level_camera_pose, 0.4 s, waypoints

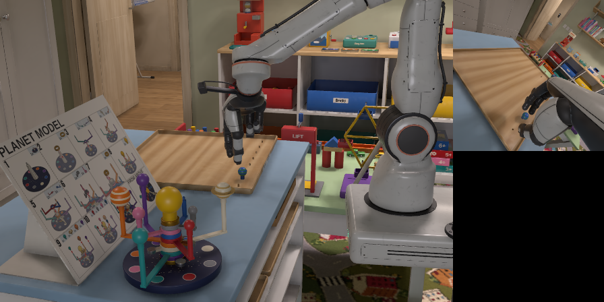R 15 498 1398, 0 100 -2, -11 2 99, 33, tips 21 39 177, 34 93 178, 9 94 178, -14 57 94, -31 55 85. Base. Camera 590, -1 33 94, 100 2 0
R504624599500600498489502599033t500500500i500500500m500500500r500500500l500500500 B500500500

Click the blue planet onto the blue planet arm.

R508628608500600500499500600033t500500499r500501499
